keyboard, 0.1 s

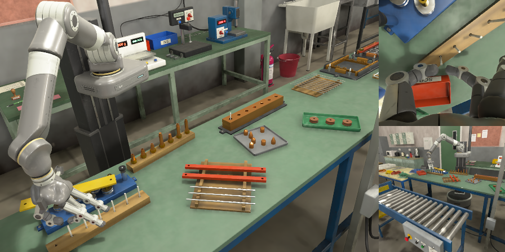R -450 709 683, 6 100 0, 100 -6 0, 14, tips 0 -20 158, 30 124 157, 0 18 160, -30 124 157. Base. Camera 801, -4 50 87, 100 9 0

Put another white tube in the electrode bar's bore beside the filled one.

-
